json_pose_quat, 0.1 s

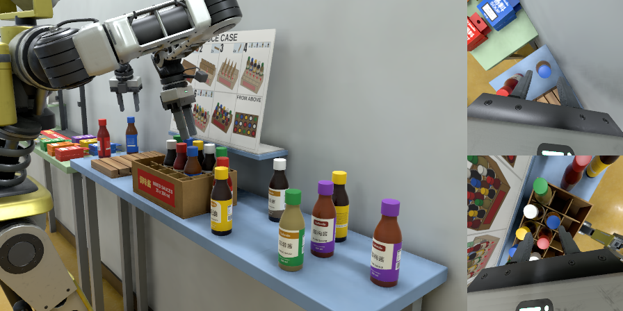R 394 -80 188, 16 -20 -97, -80 -60 0, 50. L 513 527 186, 19 18 -97, 70 -71 0, 50. Base. Camera -213 -1031 390, 61 76 -23, 78 -62 0
{"right": {"position": [0.394, -0.080, 0.188], "rotation": [0.056, 0.887, -0.444, 0.117], "gripper": 0.050}, "left": {"position": [0.513, 0.527, 0.186], "rotation": [0.048, -0.917, -0.375, -0.123], "gripper": 0.050}, "base": [0.000, 0.000, 0.000]}

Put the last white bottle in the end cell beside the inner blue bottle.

{"right": {"position": [0.403, -0.125, 0.197], "rotation": [0.049, 0.918, -0.374, 0.121], "gripper": 0.054}, "left": {"position": [0.513, 0.526, 0.186]}}
